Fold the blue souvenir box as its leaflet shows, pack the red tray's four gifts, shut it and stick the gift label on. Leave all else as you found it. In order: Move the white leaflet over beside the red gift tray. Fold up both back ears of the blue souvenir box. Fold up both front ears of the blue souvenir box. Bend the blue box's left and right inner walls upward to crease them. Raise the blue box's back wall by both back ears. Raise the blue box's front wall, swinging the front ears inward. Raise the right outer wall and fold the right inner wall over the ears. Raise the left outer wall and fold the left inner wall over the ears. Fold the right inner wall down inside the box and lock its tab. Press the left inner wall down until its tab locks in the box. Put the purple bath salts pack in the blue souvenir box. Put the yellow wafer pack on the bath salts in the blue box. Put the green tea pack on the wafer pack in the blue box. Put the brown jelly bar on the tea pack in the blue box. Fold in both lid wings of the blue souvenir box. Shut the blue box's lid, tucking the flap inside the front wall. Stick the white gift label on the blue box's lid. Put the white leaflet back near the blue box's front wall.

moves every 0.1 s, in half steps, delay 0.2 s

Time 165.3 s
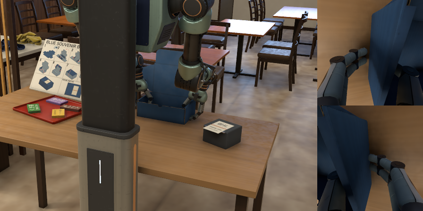C519 R542673713476597506590524463004t500483645i512504644m488504646e531604634 L484672736520597489590477464026t500530646i512487646m488487647e440605670

Li500504501m500506500
Li500504501
L499502498t500498499i500502500m500502499
Lt500485496i500507496m500509495
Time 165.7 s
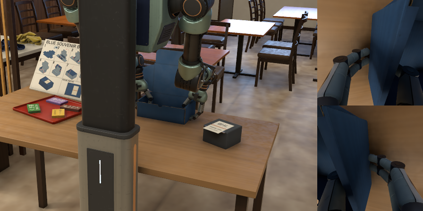C519 R542673713476597506590524463004t500483645i512504644m488504646e531604634 L484672736519598489591478464020t500530646i512492647m488493647e440605670

Lt500474491i500514492m500517491
Lt500468487i500519489m500521488
Lt500472488
Lt500479491i500519490m500522488
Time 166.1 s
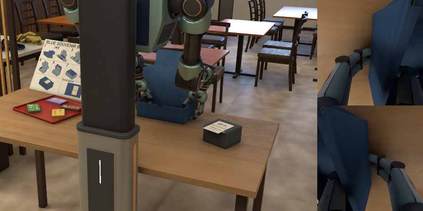C519 R542673713476597506590524463004t500483645i512504644m488504646e531604634 L484673736519598489591478464011t500524644i512496645m488496646e440605670

Lm500521489
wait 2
L501502497
L501506497500500500500
L501508497
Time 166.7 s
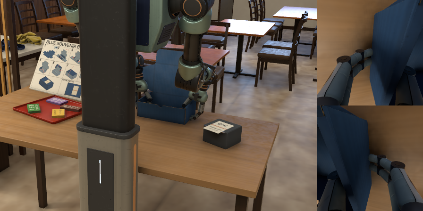C519 R542673712476597506590524463004t500483645i512504644m488504646e531604634 L484673736518598489591479464004t500520643i512499644m488499645e440605670

Ri500484492m500479488 L499512498
R497500499 L499518498498500501500
L499522498
L499524498t500476489i500516491m500518490
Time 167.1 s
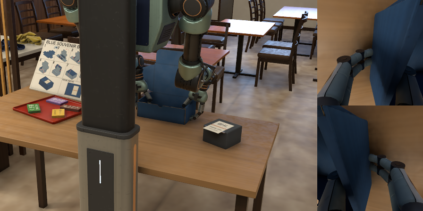C519 R542673712476597506590524463004t500483645i512504645m488504646e531604635 L484674736518598489591479464004t500520643i512499644m488499645e440604671

L499526498
hold
L499526498497500504500
hold
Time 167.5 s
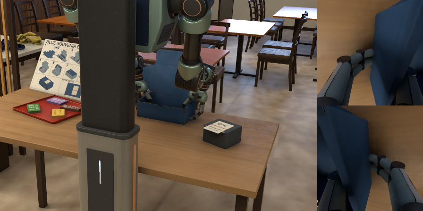C519 R542673712476597506590524463004t500483645i512504645m488504646e531604635 L484674736519598489591479463003t500521643i512500643m488500644e440604672

hold
L498518496501498502500t500479492i500513494m500515493
L496512497t500491497i500506497m500506497
L496506497500500500500t500501500i500499500m500499500
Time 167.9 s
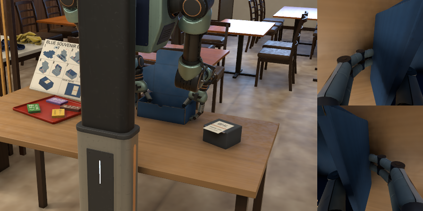C519 R542673712476597506590524463004t500483645i512504645m488504646e531604635 L484674736518598488590479463003t500521643i512500643m488500644e440604672

L497500499499500498500t500502500i500498500m500498500
L499496498501498497500t500502500i500497500m500497500
L500494496503498496500t500503500i500496500m500496500
L502490495502500495500t500512501i500480502m500481502
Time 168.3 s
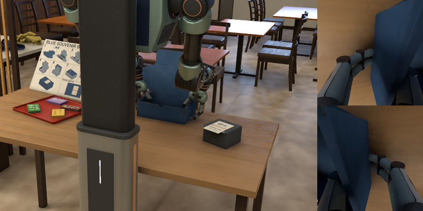C519 R542673712476597506590524463004t500483645i512504645m488504646e531604634 L484674736519597488590478464008t500524644i512499643m488499644e439605671

L503490496502500495500t500516502i500475503m500471502
L501492497502500495500t500510502i500478503m500477502
L501492497501500493500t500502500i500487501m500485501
L501494497501500493500t500496500i500490501m500490501
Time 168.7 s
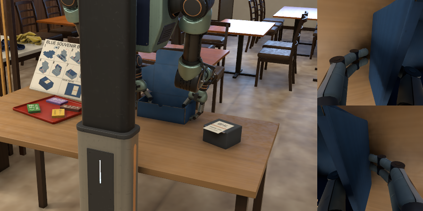C519 R542673713476597506590524463004t500483645i512504645m488504646e531604634 L484672736523597490590475464039t500536645i512480645m488480645e438605669

L501496497501500493500t500494500i500492501m500493501
L501496497t500495500m500494501
hold
hold
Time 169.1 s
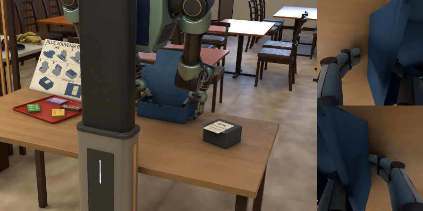C519 R542673713476597506590524463004t500483645i512504645m488504646e531604634 L485671735528596490588471464047t500533645i512470646m488470646e437606668

hold
R499498498501500502500t500514494i500492496m500489495 L501500497502500499500m500498501
R499496498503498501500t500501500i500499500m500499500 L501498497504500498500i500499500
R500496500504498503500t500499500i500501500m500501500 L501498497503500496500
R498496501504500503500t500498500i500503500m500503500 Li500502500m500499501
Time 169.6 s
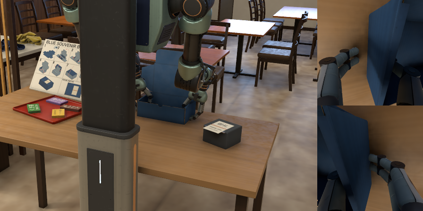C519 R542673712476597506590525463005t500482645i512504645m488504646e531604634 L485671735528596491588471463047t500531645i512468647m488468646e437606667

R498494501504500500500t500497500i500504500m500504500 L501498497501500497500m500500501
R497494499507500501500t500493499i500513500m500513500 L501498497504500498500i500502500
R497492499507500501500t500483499i500522501m500524500 L501498497504500498500m500501500
R497490499508500503500t500488500m500521500 Li500501500m500501500
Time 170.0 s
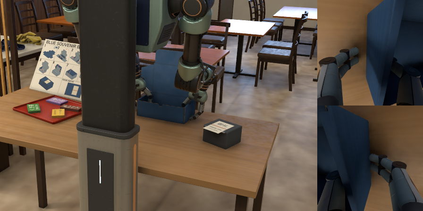C519 R542672713475596510590527465015t500477645i512510645m488510646e531605632 L485670735530595493588470463046t500531645i512469647m488468647e436607666

R496490500508500503500t500495500i500513501m500513500 L501496497501500497500
R496490497508500503500t500502500 L501494497503500496500m500502500
R495478498508500503500 L499480498
R496464497505500502500 L501466497503500496500m500501499
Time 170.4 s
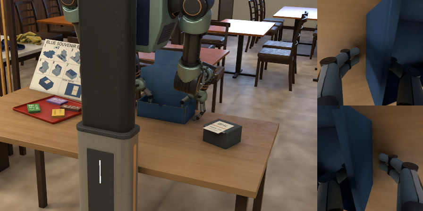C519 R541670713474595515589530466045t500466645i512528646m488529646e530606629 L485670735531595494587469463045t500531645i512470647m488469647e435607665

R495452498504500503500 L503452496
R496442500505498504500 L503444496501500497500
R497440499504498507500 L503440496500500496500
R497440499504500507500 L503440496498500492500
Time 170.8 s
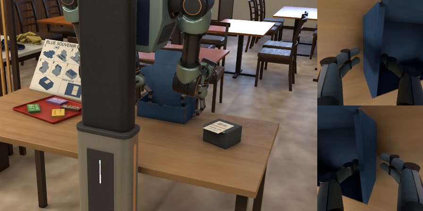C519 R540660713472594520589534468044t500468645i512529646m488530646e529606627 L486660735533594495587467462044t500531645i512470647m488470646e435607664

R490444503503500510500 L508444494496502488500
R480452506504498512500 L516450492495502487500
R477476508505498513500 L522476491494502489500
R479504507504500512500 L522506491495500491500
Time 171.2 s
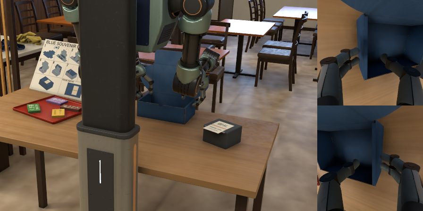C519 R538650714466592522586540469044t500468645i512529646m488530646e529606628 L487649734539592494584461462045t500531645i512470647m488470646e435607665

R486518503502500508500 L516518492
R494520501 L506520495
R496522497500500500500 L501522497
R495526498t500500501i500502501m500504502 L500526496
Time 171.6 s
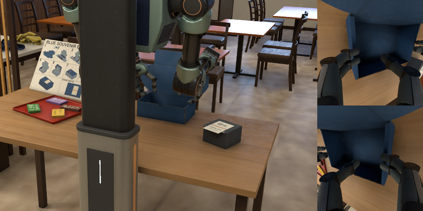C519 R535650716460588524584546471042t500468645i512528646m488527645e529606628 L491650732544589492582456463043t500531645i512471646m488473645e436607664

R495526498m500506503 L503524496m500495503
Ri500505502m500508504 Li500496501m500493503
Ri500506502m500510504 Lm500491504
Ri500507502m500512504 Li500494502m500490504
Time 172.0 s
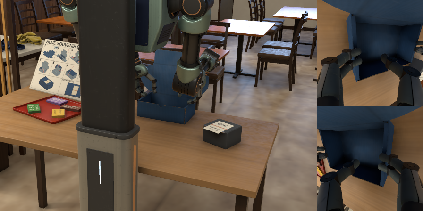C519 R535651715461589524584545471039t500468646i512526645m488524644e529606628 L491651733543590493582457462040t500531645i512473645m488476644e436607665

Ri500508503m500513505 Lm500489504
Ri500509503m500515505 Li500493502m500488504
R493520499t500505500i500502502m500506504 L502516495t500504500i500489501m500483504
R493506499t500505499i500499501m500502502 L495488496502500499500t500512500i500478501m500471503
R495488498t500514496i500491498m500493499 L482462496504502500500t500515500i500471500m500464501
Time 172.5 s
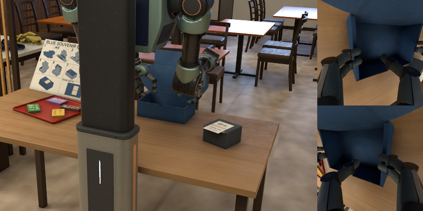C519 R535650715462589524585544471040t500469646i512526646m488524645e529606629 L491651732543590493582457462041t500532645i512473646m488475645e436607665

R495472496502498504500t500522492i500482495m500484496 L448462496504500500500i500479499m500466498
R500458491504494500500t500499501i500501501m500502501 L414474491504502500500t500506500i500497499m500487498
R503458480505488497500i500507502m500507502 L391494485505512504500i500506500m500507499
R509464475506482495500 L381506488504522507500m500513500
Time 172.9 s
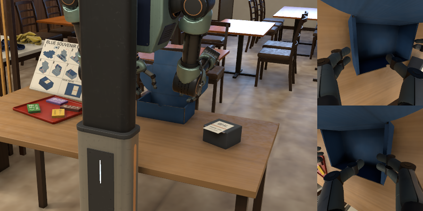C519 R535647716460589523584546472012t500486641i512515644m488515644e529606628 L484645732542590495583459461085t500546645i512446647m488441647e427609663

R514470475510476493500 L378510492506530511500m500511500
R513478477511472492500 L384510493508534511500i500502500
R513482477512468489500 L380512491509538513500
R513482477512464489500 L379510489509538513500
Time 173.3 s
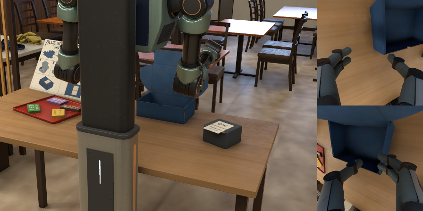C519 R537639711461589523590543487033t500475646i512524647m488524647e530607626 L458646730536593492576466445077t500547645i512453647m488452646e401606664

R513482477512462489500 L379510489506538512500
R513484477514460488500 L377512490506538512500
R514486479514460488500 L379516493509538513500
R516484478514462488500 L380518495509538513500
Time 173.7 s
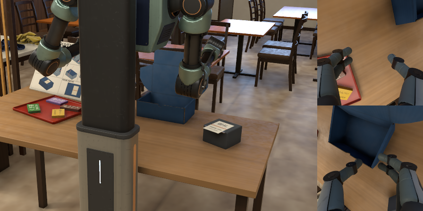C519 R540636706463590521592535516033t500474646i512525647m488525647e532607624 L431649728524596489560476423077t500547645i512454647m488453646e376594665

R518486479514462488500 L383522500509536513500
R519488481514462488500 L385528504507536514500
R520488483514462488500 L384530507507538514500
R523490483514462488500 L385532508509538513500
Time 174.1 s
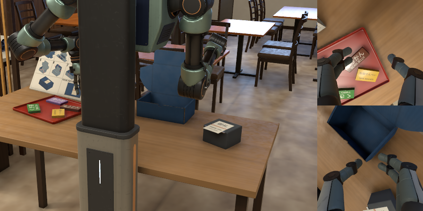C519 R543633702465592520586523546033t500474646i512525647m488525647e536608621 L405653729512599491537487408077t500547645i512454647m488453646e360579665

R524490485514462488500 L385532508509538513500
R526490484514462488500 L384532507509538513500
R526492484514462488500 L384530507509538513500
R527494486514462488500 L384532507509538513500
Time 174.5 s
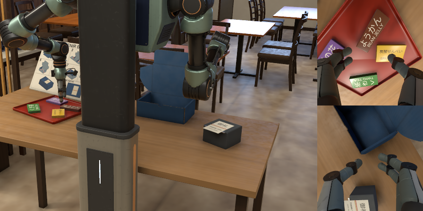C519 R548631699468593520570509570033t500474646i512525647m488525647e541608619 L379661731500600495511495401077t500547645i512454647m488453646e354569666

R526494489514462488500 L387532508509538513500
R524492490512464489500 L395528506509536513500
R516494492508478494500 L436516502505522509500
L477508499503508505500
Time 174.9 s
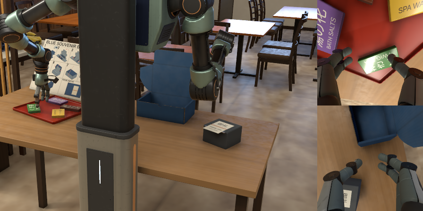C519 R553629697471593521547495588033t500474646i512525647m488525647e547608616 L353668734490599503482501402077t500547645i512454647m488453646e352567665

hold
L499508498
Lt500499501
hold
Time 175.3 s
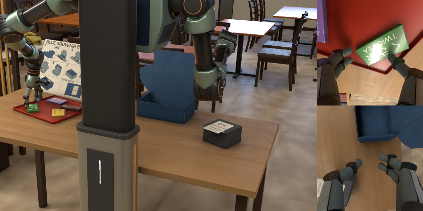C519 R555629696471593521541492591033t500474646i512525647m488525647e548607615 L348669734487599504476501403077t500548645i512454647m488453646e352567666

R497498499
R495496498
hold
hold
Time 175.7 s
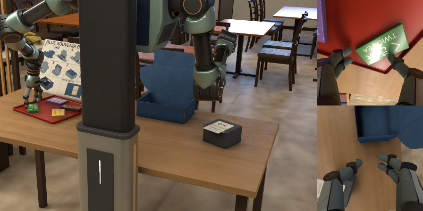C519 R555629696471593521541492591033t500474646i512525647m488525647e547608616 L347669734487599504476501403077t500547645i512454647m488453646e352567666

hold
R499494498 L501504497
R499484498e500484500 L501492497t500499501e502488495
R499468498e497466499 L504474498e503472496
R499454498e498456501 L504456498e499454498
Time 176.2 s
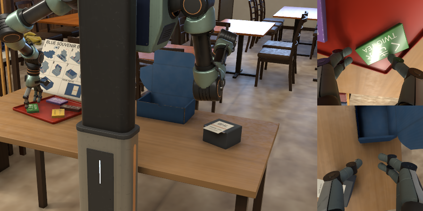C519 R554627696471593521542492591033t500474646i512525647m488525647e547607616 L347668734487599504476501403076t500547646i512454647m488453646e352566665

R501446497e500456504 L504444495t500501499e492444502
R503446496e502456504 L504444495e495444503
R503456496e501458502 L504452498e498456501
R501462497e498460501 L502460499e502464499
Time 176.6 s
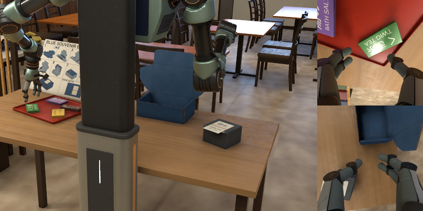C519 R554616696471593521541492591033t500474646i512525647m488525647e548597616 L347658734487599505476502403077t500547645i512454647m488453646e351554665

R501460497e498460501 L502460499e502464499
R501460497e500460500 L501460497e502464499
R501466497e497460499 L501462497e504470498
R501478497e495466496 L501474497e510484497
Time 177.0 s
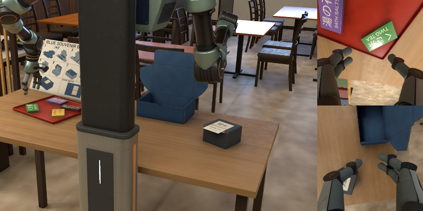C519 R554608696471593521541492591033t500474646i512525647m488525647e548588616 L348649734488599505476502403077t500548645i512454647m488453646e351546665

hold
hold
hold
hold
